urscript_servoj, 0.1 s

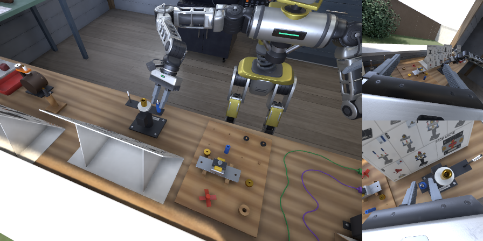R joints 69 85 -67 117 -118 72 55, 461 -420 166, 54 -18 -82, -33 -94 0, 30. L joints 26 26 19 138 -101 80 0, 404 177 364, 66 -75 -7, -74 -66 10, 110. Torso joints 399. Base. Camera 952 -175 716, -61 -19 -77, -30 95 0
servoj([1.2061, 1.4786, -1.1666, 2.0443, -2.0633, 1.2523, 0.9642]) # right
rq_move(186) # right
servoj([0.4612, 0.4507, 0.3394, 2.4040, -1.7548, 1.3970, 0.0040]) # left
rq_move(0) # left
set_torso([0.399])
set_base([0.000, 0.000, 0.0000])

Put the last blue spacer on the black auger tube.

servoj([1.2613, 1.4673, -1.1101, 2.0347, -2.0005, 1.3435, 0.9209]) # right
